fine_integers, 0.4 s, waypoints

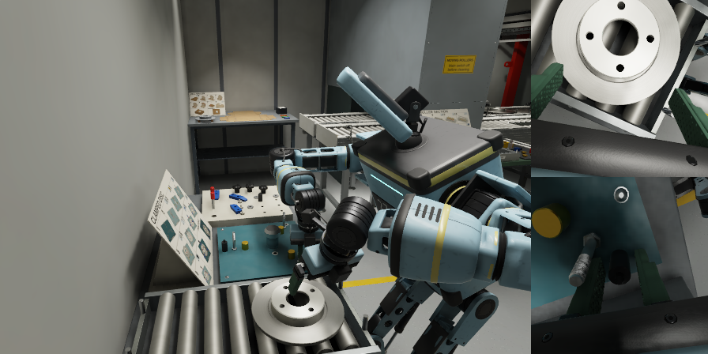R 379 -35 17, 0 0 -100, -97 22 0, 32. L 461 251 169, 9 -45 -89, -98 -20 0, 110. Base. Camera 692 805 622, -20 -92 -34, -98 21 -1
37935,-3513,1654,-19568,24556,-13,3192,46085,25105,16882,21653,-17675,5171,11000,0,0,0

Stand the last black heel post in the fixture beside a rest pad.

37962,-3963,10339,-19506,24594,-17,3431,46081,25106,16889,21654,-17675,5173,11000,-11,3,-1
